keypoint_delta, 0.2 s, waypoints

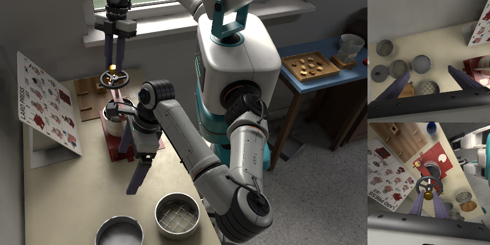R -217 640 867, -13 95 -28, 91 0 -42, 29. L -126 685 481, -33 94 -10, -29 0 96, 128. Base. Camera 997, 3 72 69, 100 -4 0

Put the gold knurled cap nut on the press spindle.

R500516500512500495488500505 L500500500500500500501500500 B500500500
